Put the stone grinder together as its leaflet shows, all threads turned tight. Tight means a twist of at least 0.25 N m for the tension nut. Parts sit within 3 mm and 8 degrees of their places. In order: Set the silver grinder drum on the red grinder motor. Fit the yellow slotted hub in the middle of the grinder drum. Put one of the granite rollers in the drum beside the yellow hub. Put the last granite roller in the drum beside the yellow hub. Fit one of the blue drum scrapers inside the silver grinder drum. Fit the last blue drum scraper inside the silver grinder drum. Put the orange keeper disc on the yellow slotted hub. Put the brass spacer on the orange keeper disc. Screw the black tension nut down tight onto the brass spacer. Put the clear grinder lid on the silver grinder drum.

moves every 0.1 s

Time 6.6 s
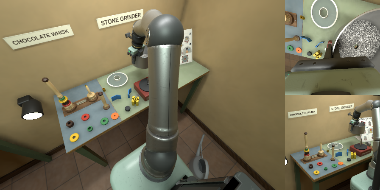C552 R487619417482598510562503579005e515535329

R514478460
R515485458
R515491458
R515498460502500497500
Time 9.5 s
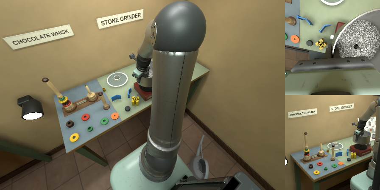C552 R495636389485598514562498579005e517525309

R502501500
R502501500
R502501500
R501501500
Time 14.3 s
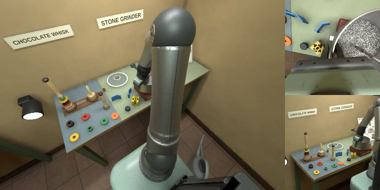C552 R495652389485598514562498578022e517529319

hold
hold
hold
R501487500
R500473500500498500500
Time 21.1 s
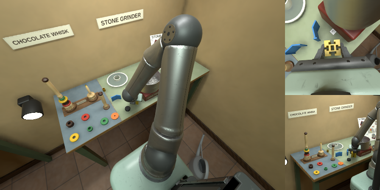C552 R488661375508584554599500486048e525533325

R506444505501515500500e485468437
R508440508501520500500e484475439
R510440511500522500500e486483450
R513444516499523500500e492491468
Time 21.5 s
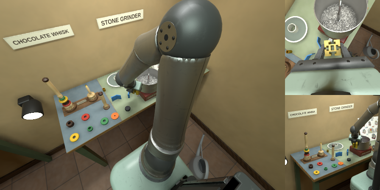C552 R492635378522583550591500459048e519522300

R518449521500524500500
R525458530500524500500
R530469538500523500500
R533486543500520500500
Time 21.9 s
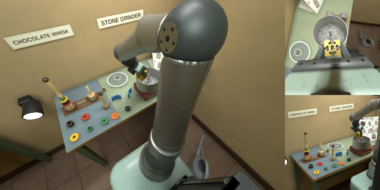C552 R502616391538584538571500430048e521523301

R531501542501517499500
R523512532501512499500
R513517518501506500500
R505511507501502500500
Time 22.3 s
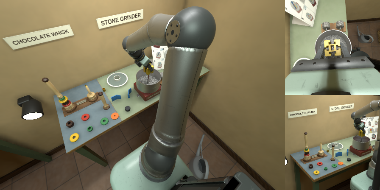C552 R512619404545584531557500418048e526529317

R501504502
hold
hold
R500501500
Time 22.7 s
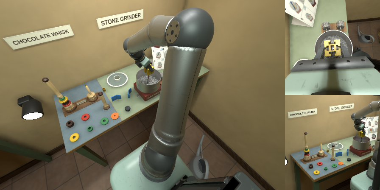C552 R513621405545584531556500417048e526530318

R500502500
R500505500
R500508499e504503505
R500512500
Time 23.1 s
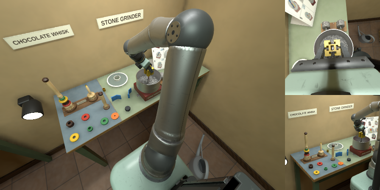C552 R513624405545584531556500417048e527530320

R500517500
R500522500
R500523499
R500518500
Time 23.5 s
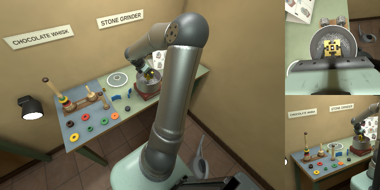C552 R513634405545584531556500417048e528533324

R499512500
R500511499
R500512500
R500517500
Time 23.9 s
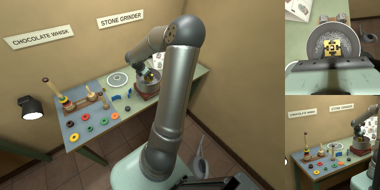C552 R513639405545584531556500417048e528535328

R500522500
R500520500
R500514500
R499507499
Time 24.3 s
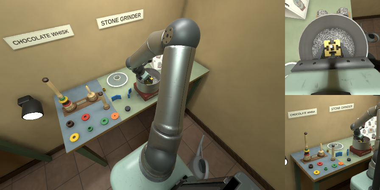C552 R513646405545584531556500417048e527538332

hold
R500500500
hold
R500500500500500500514
hold
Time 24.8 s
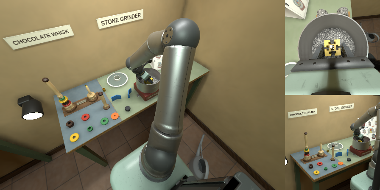C552 R513647405545584531556500417062e527539333

hold
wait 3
R500488500e504496494
R500475500
R500465500
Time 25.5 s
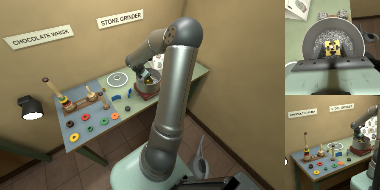C552 R513641405545584531556500417062e528537330

R502461503499500501503
R512468514497500505500
R523480526495500508509
R529494533494500511500e529514512
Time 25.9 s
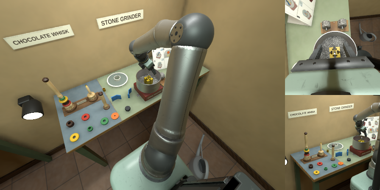C552 R518628411540588527556500417071e532534325

R530504534494499513507e535522519
R530513533493499514500
R528519532493499515507
R525525530493499515500
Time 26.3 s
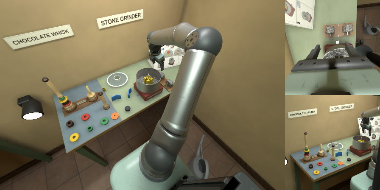C552 R531632426519596518557504418085e547546335

R523530526493500514500
R517537521494500512500
R512539516496500510500
R507534509497500508500
